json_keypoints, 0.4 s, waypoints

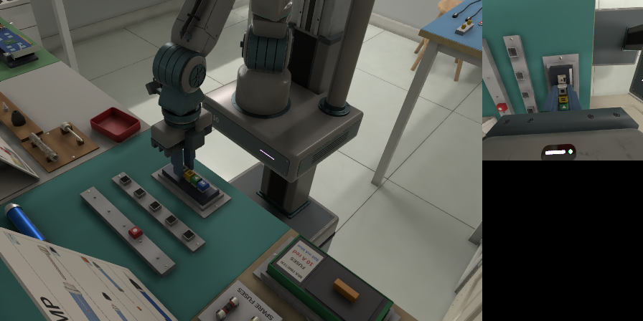R 427 124 46, 0 0 -100, -100 -5 0, 17. Camera 783 598 610, -55 -49 -67, -71 70 7
{"arm": {"points": [427.1, 123.8, 166.4, 446.0, 125.0, 46.5, 408.9, 123.0, 46.4]}}

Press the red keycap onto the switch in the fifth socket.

{"arm": {"points": [427.2, 123.7, 164.5, 453.6, 125.4, 44.6, 401.6, 122.6, 44.5]}}
